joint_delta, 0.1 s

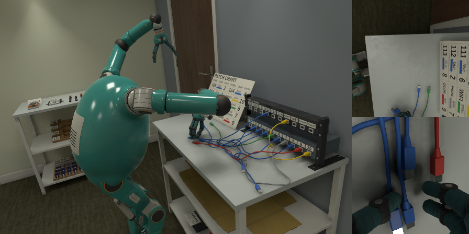R joints 85 56 -67 109 98 -99 -127, 370 -167 826, -39 -9 -92, -87 -29 39, 23, tips 0 -19 145, 12 21 147, -12 21 147. L joints 147 71 -80 92 -64 111 40, 456 206 1234, 18 5 -98, 95 -27 15, 126, tips 0 75 145, 12 -74 147, -12 -74 147. Torso joints 423. Base. Camera -367 -1173 1413, 49 80 -35, 82 -56 -11

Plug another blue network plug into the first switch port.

R507487500472498494488505t500495501i500500500m500500500 B500500500
